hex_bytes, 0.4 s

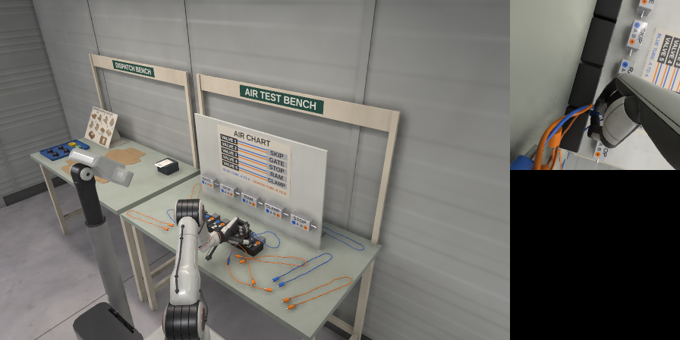R -35 1154 1454, 93 37 7, -4 -10 99, 0, tips 21 51 155, 26 81 158, 9 64 89, -14 62 79, -32 60 73. Base. Camera 2063, -1 46 89, 100 2 0

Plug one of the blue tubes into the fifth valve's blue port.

80C7FC7C5800800800E538137818027EB89F7F68007F48588027DF8387FB7E082C800800800
